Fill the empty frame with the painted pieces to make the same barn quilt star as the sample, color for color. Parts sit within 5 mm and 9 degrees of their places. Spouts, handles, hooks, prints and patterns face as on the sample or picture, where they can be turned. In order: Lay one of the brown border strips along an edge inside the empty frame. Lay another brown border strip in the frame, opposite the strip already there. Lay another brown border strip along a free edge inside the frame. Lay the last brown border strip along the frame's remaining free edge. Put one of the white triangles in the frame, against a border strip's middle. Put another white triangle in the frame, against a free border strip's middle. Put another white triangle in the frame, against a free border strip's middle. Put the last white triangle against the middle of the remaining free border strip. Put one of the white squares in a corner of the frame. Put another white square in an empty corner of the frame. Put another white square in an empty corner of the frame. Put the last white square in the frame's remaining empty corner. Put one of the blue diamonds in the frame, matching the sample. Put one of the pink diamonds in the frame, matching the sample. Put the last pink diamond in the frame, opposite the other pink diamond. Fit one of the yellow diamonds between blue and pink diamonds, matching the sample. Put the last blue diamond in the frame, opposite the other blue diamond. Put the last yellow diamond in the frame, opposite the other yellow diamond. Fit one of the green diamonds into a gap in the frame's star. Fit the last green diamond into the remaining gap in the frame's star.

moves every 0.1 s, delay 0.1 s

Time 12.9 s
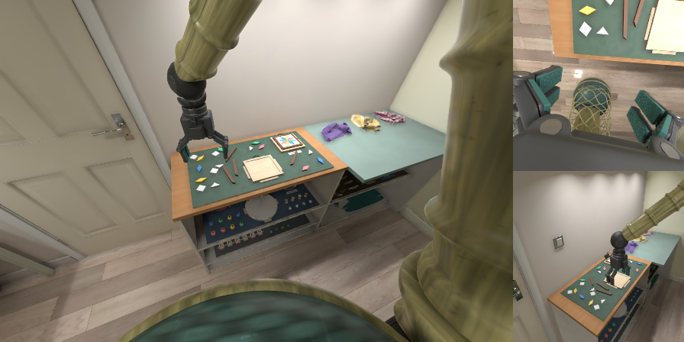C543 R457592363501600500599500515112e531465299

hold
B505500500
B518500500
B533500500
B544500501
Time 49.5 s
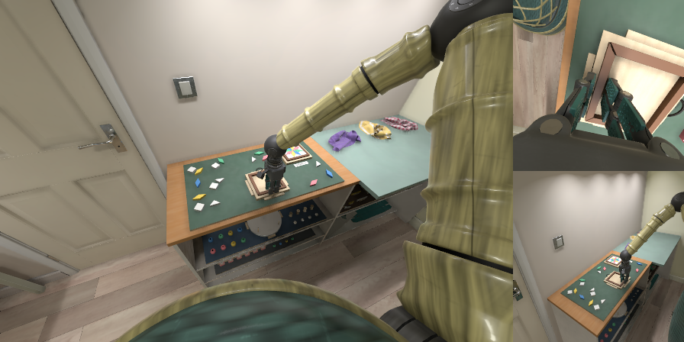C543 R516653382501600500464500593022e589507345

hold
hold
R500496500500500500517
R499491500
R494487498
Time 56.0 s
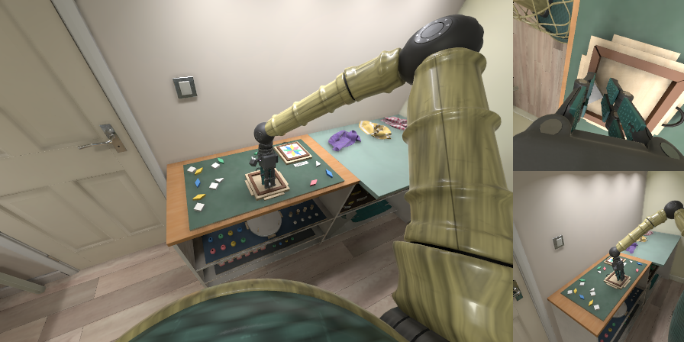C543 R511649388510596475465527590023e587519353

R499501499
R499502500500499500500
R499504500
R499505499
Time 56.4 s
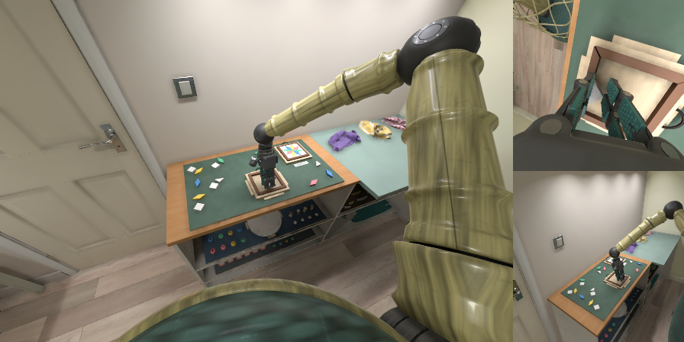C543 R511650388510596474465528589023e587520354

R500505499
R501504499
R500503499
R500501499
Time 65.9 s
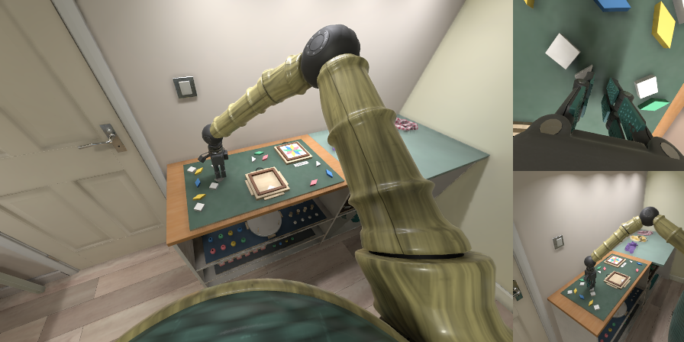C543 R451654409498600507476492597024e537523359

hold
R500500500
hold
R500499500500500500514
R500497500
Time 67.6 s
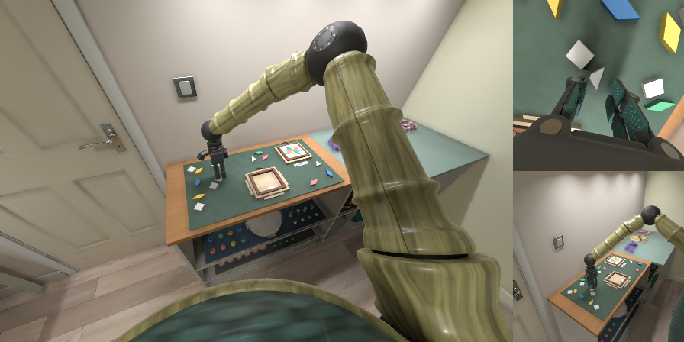C543 R452650405500600500475500597038e540521359

R499501502502500501486
R499502504504500501500
R500504504505500501500
R500506504505500501500e498498499
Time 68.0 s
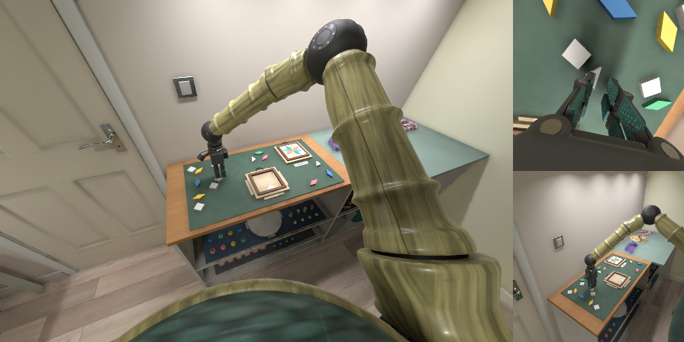C543 R452650406499600504475496597024e539521359

R499507503
R499507501
R499505500
R500503499501500500500
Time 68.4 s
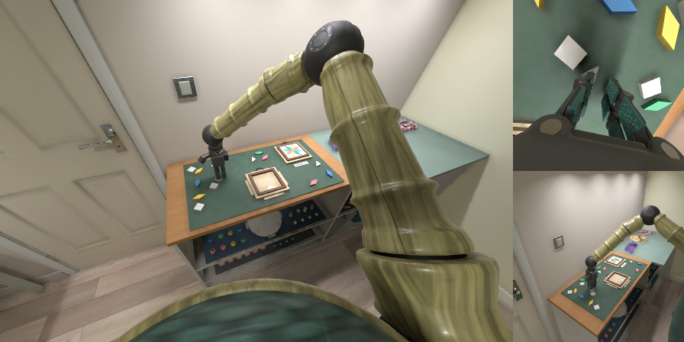C543 R452654407498600507475493597024e538521359

hold
R500500500
R499500503
R498500506
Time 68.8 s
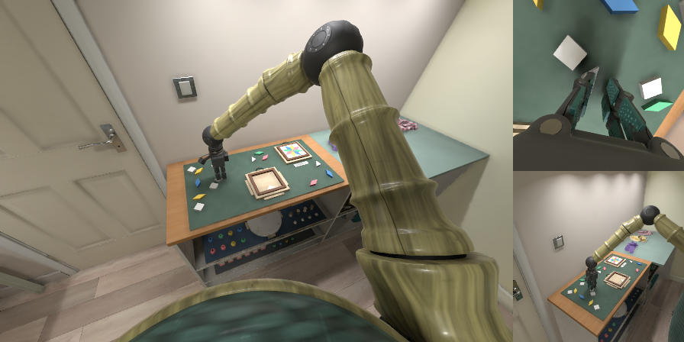C543 R452654407498600508475492597024e537521359

R498500507
R499500506
hold
R500500501
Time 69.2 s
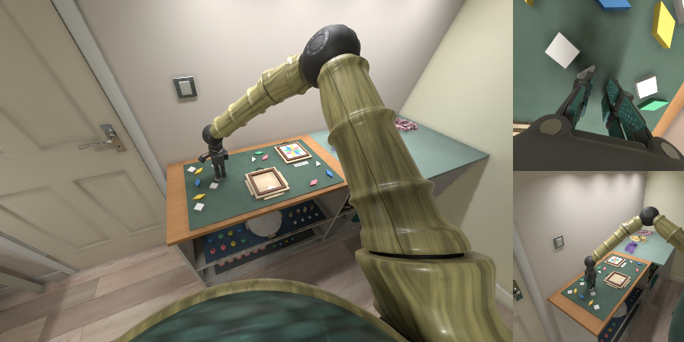C543 R452654409498600508475492597024e537523359

R499497500
R499495500
R500495500
hold
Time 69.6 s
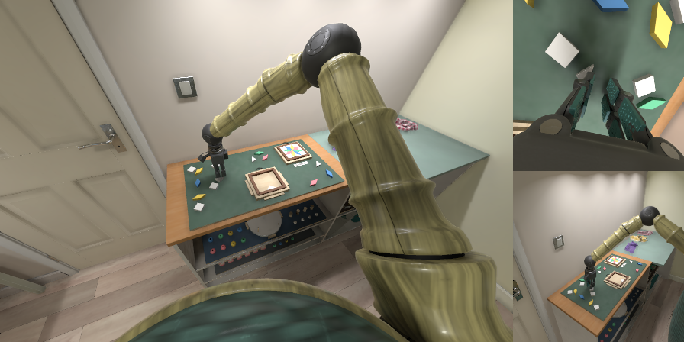C543 R451653410498600508475492597024e537522359

hold
hold
R499498500500500500514
R500496499
R502494496499500500500
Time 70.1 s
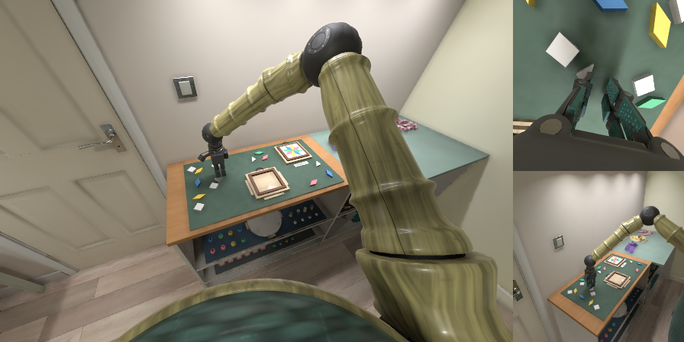C543 R451652410498600508475492597025e537522359

R504494493497500499500
R506495488495500499500
R507498485495501499500
R506499489496501499500
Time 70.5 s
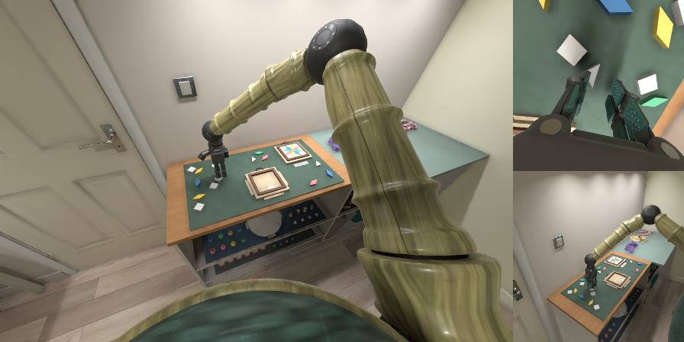C543 R453650407499600504475496597038e540521359

R504500494
hold
hold
hold
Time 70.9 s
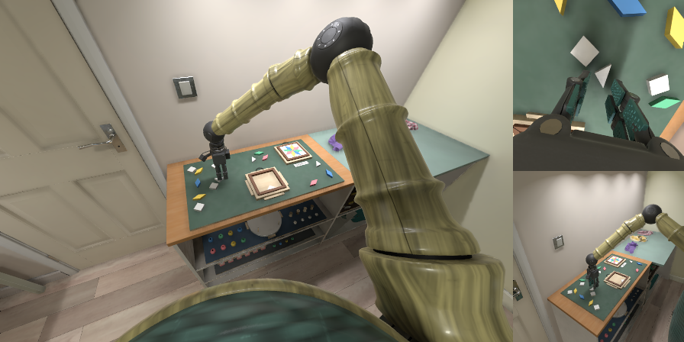C543 R455650403500600501476499597038e541520359

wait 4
R500504499499500500490
R500509499e500508504
R500511500e499508504
R500510501e498506503
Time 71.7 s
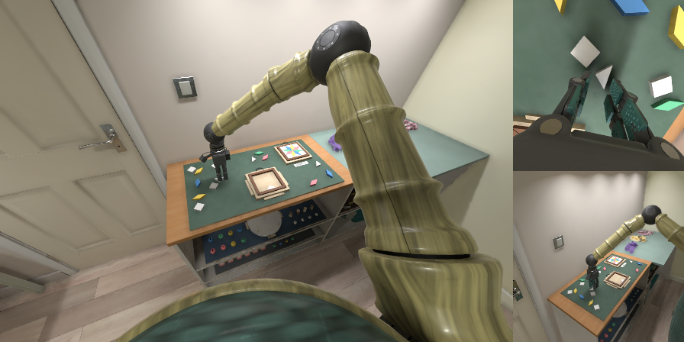C543 R455652403500600499476500597027e541522360

R500508500e498505502
R500506500e498504502
R500503500e499502501
Re499500500
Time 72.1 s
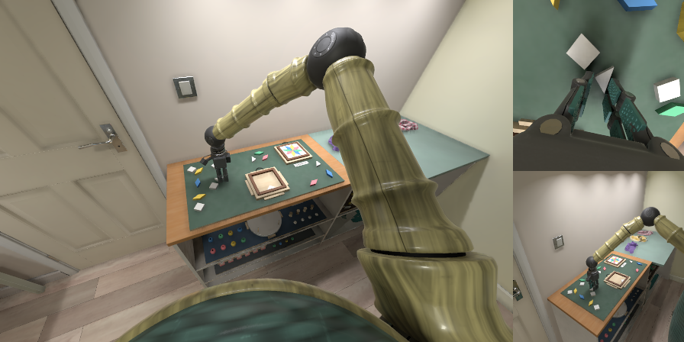C543 R455656403500600500476500597028e541524361

R499500499501500500491
hold
hold
hold
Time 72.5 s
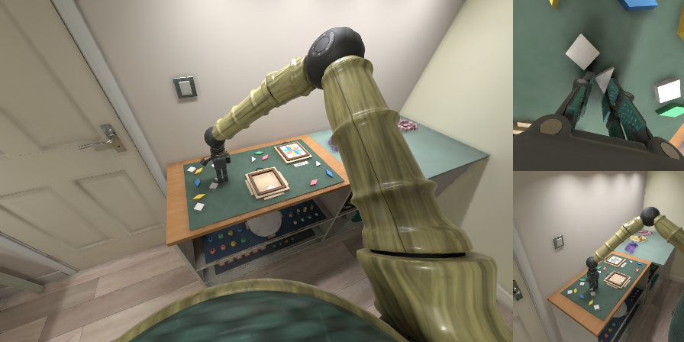C543 R455656403500600500476500597023e540524360

hold
R500500500500500500495
hold
hold
R500495500
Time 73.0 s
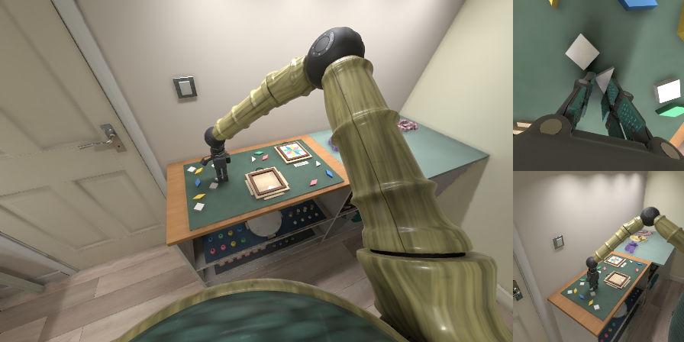C543 R455656403500600500476500597022e540524360

R500489500
R501482499
R503479499500502499500
R512480499500508498500e509485493
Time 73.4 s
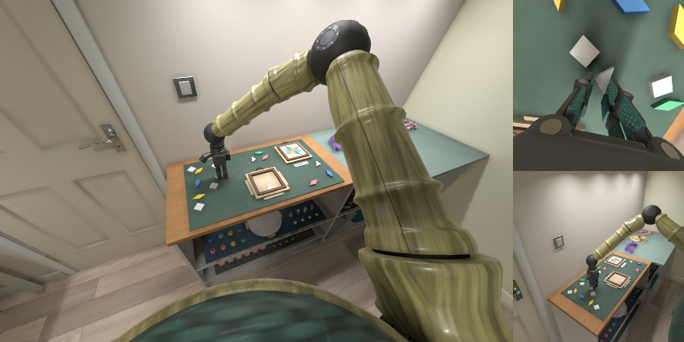C543 R455650403500600501476499597022e541521359

R523484497501515497500
R539490496502524496500
R551496495503532495500
R558499494505537494500e502468478
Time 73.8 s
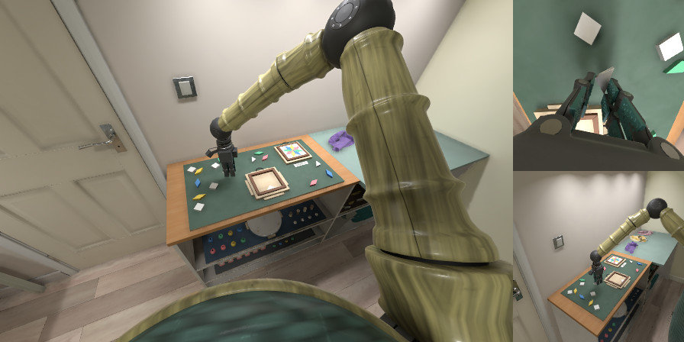C543 R468645402505600502505498600022e545512354

R562500494506540494500
R563499494508540494500
R563499494509540494500
R560499494509539495500e483476477
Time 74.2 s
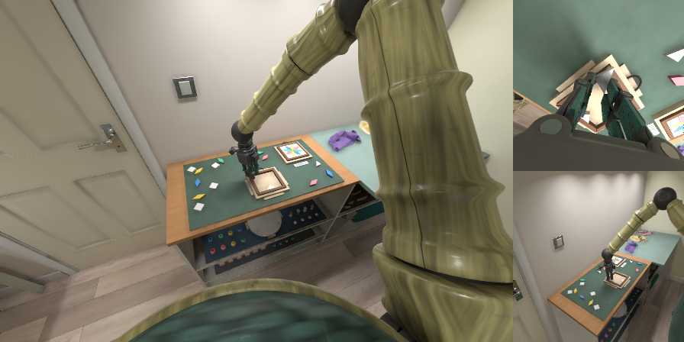C543 R492645400514599506553487584022e544497344

R556501495509535496500e482482481
R545503496508527496500e480489486
R530505497506519497500e481496492
R515507499503510498500
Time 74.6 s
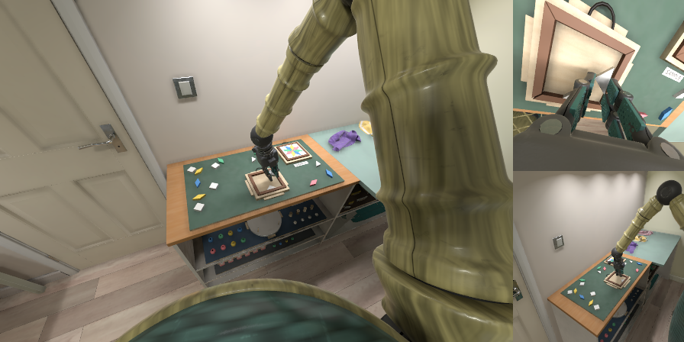C543 R517646398524597510588474541022e537489335

R505508500501504499500
R502507500
R500505499
hold
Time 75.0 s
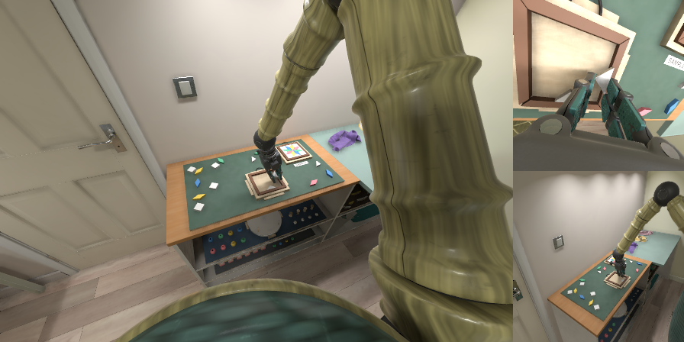C543 R520649398526596510590472535022e533490335

R499500500
hold
hold
hold
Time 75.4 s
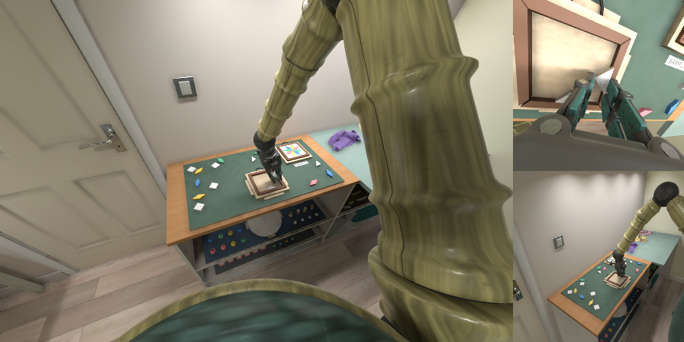C543 R520649398526596510590472535022e533490336

R500500499
R502501499
R502503499
R501504499
R500505500
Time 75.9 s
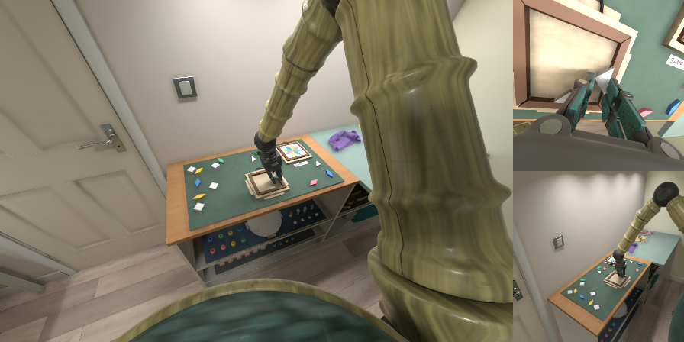C543 R521650397526596510590473535022e533491336

R500505500
R501505500
R501503500
R501501500
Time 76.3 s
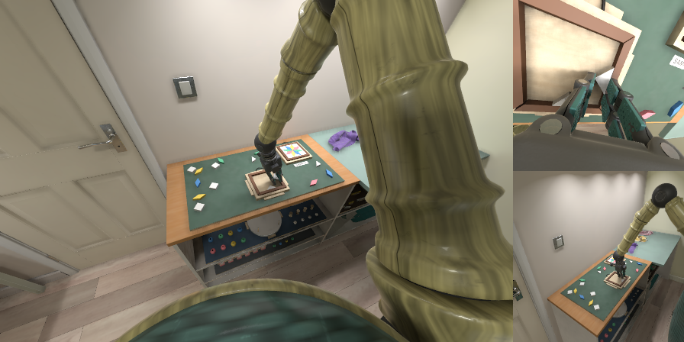C543 R521652397526596510590472535022e532492337

hold
R500500500500500500510
R500500500500500500505
hold
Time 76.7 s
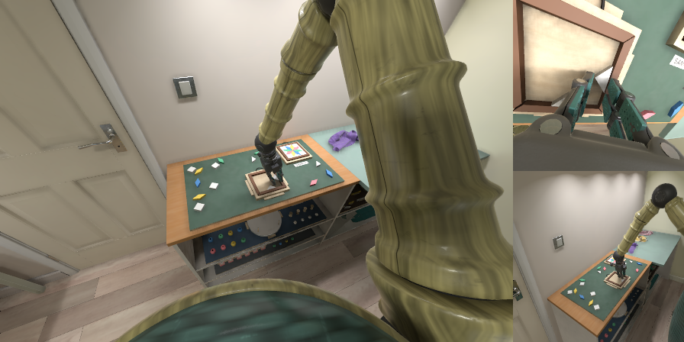C543 R521652398526596510590473535033e532492337

hold
hold
hold
hold
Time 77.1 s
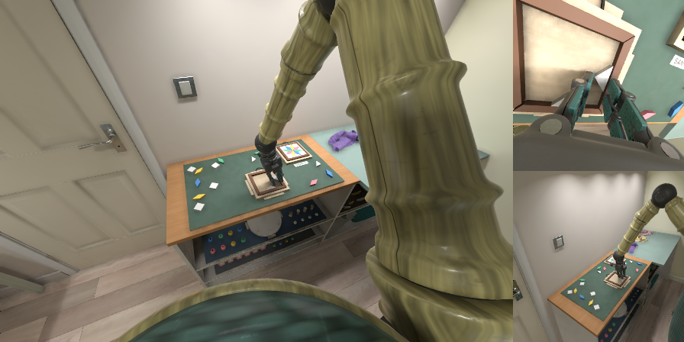C543 R521652398526596510590473535028e532492337

hold
R501500500
R502500501
R503500501
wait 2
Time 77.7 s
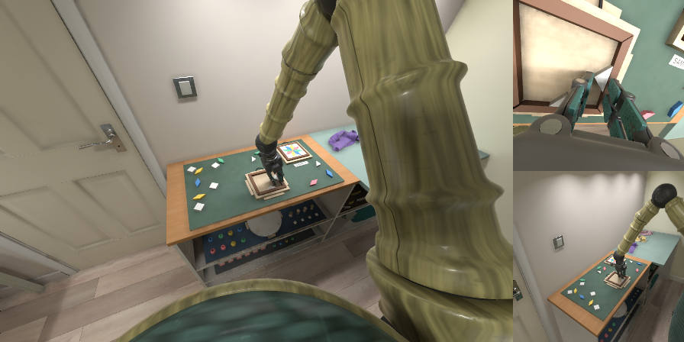C543 R522652398526596510590473535028e532492337

R499499499
R498500499
hold
hold
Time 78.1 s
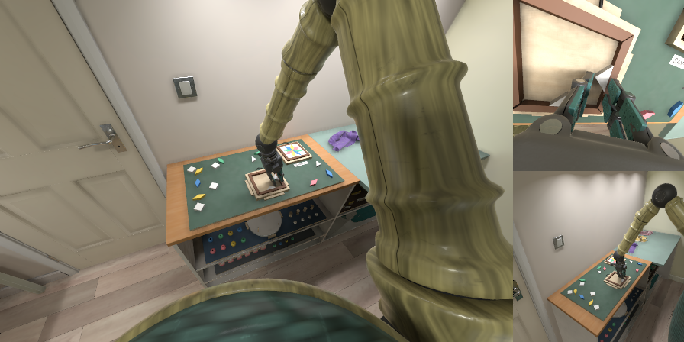C543 R522652398526596510590473535028e532492337

hold
R500495500500500500510
R501490501
R506486503500501501500
R514485508500503502500
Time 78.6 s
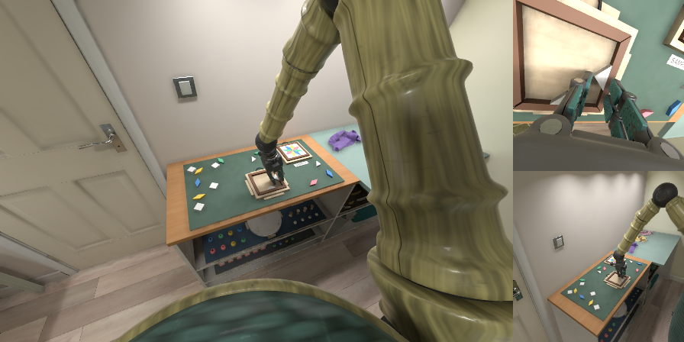C543 R522651398526596510590473535031e533491336

R529489517500508504500
R542494525500511506500e552505509
R552499532500513507500e563511512
R558500535501515508500e566515511
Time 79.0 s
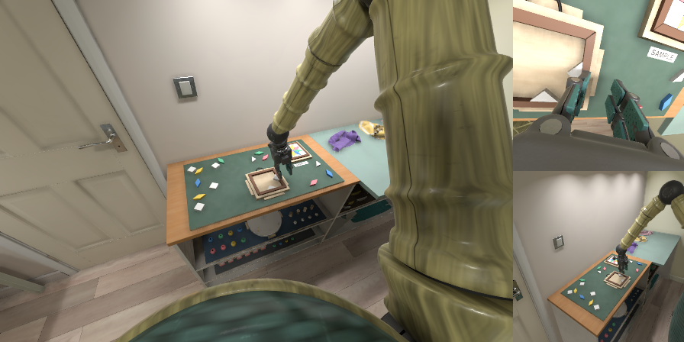C543 R534645405521597508594478525038e549490337

R560500535500516508500e565518509
R559500535500516507500e562522507
R559501535499516507500e558525506
R557501534499515507500e552527505
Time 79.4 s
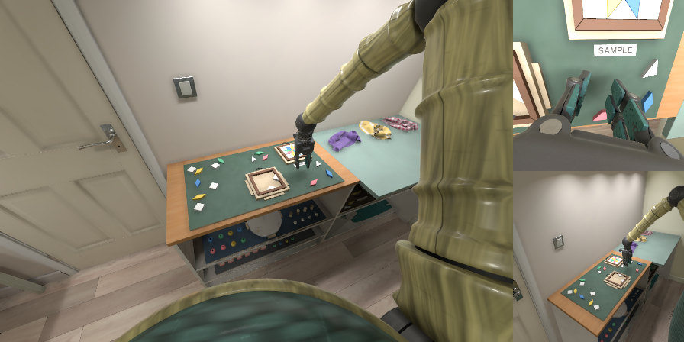C543 R559645421511599504599489502038e578499342

R550502530499513506500
R540503524499511505500
R525505515500507503500
R512506508501504501500
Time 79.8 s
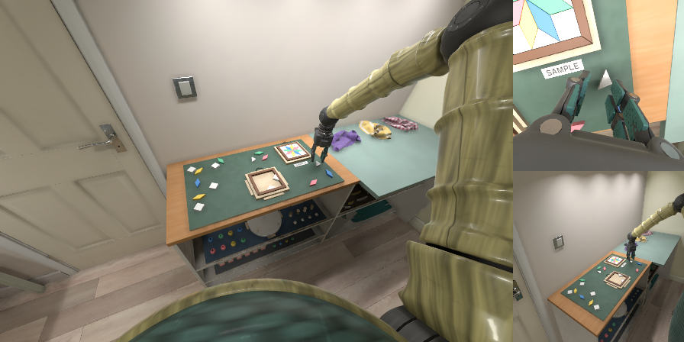C543 R581647434501600500598499482038e597510344

R503506503
R499504500500500499500
hold
R499500500
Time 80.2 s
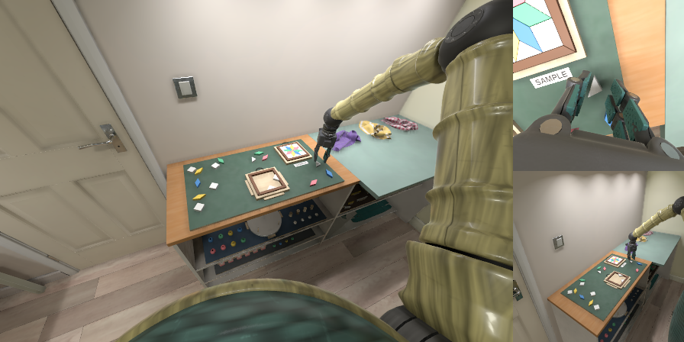C543 R584649436500600500598500478038e599513345

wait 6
R499499499
hold
R499499500
hold
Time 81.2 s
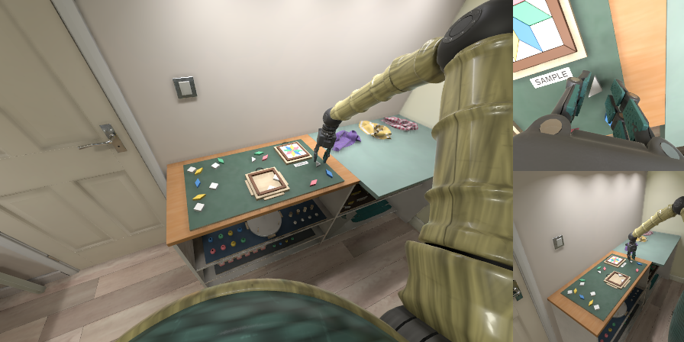C543 R584649436500600500598500479038e598513345

R499500500500500500497
R500504500
R500508500
R500511500
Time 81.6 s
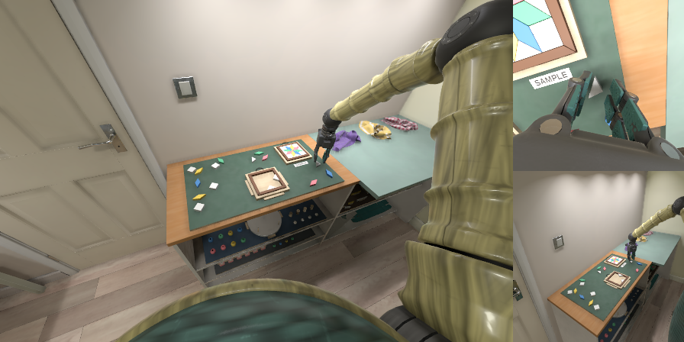C543 R584650436500600500598500479035e598514346

R499511500
R499509499
R499505499
R500502500
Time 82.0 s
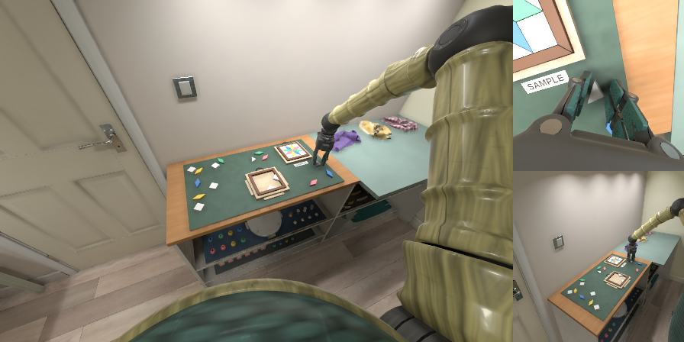C543 R584655436500600500598500479035e598516348

R500501500
hold
R500499499500500500484
hold
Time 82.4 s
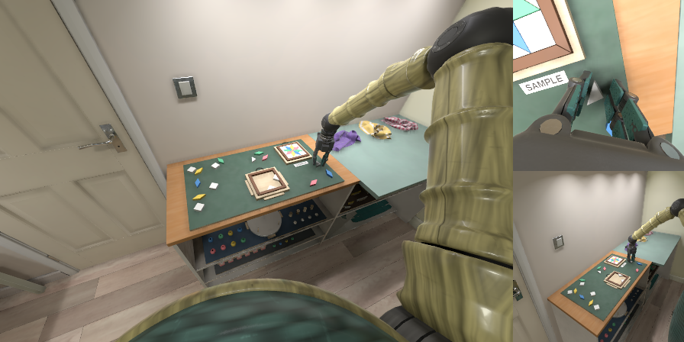C543 R584656436500600500598500479035e597517348

R499499500
R499500500
hold
R500500500500500500495
hold
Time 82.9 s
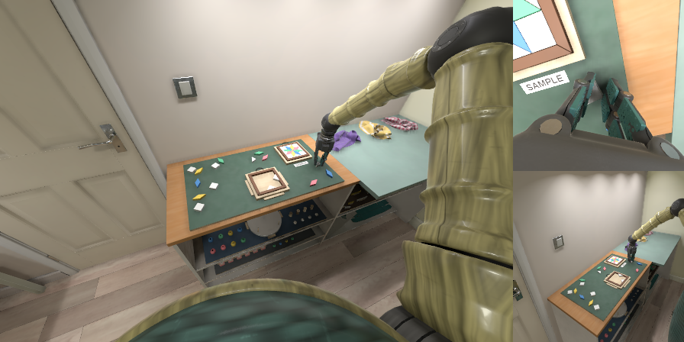C543 R584656436500600500598500479023e598517348

hold
R499495499
R499489499
R499482499
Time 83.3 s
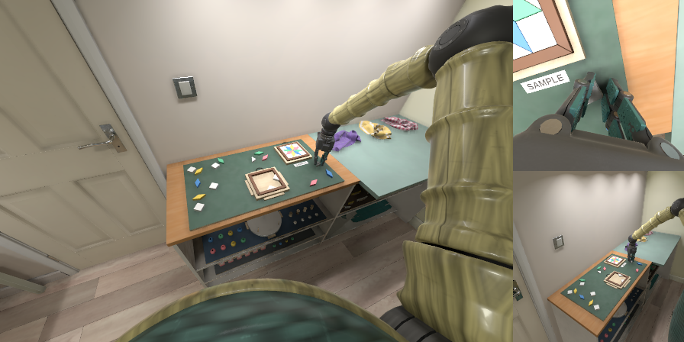C543 R584654436500600500598500479023e598516347

R496478499500501500500e502488491
R487480496501505500500
R477484491502509501500
R461490486504514502500
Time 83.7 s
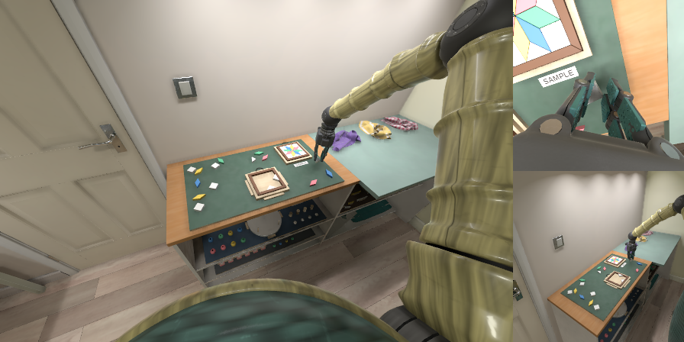C543 R580646435500600501596501474023e597511344

R449495482504518503500
R443499479505520503500
R440499478505522504500e454476494
R439499477505523505500e452479493
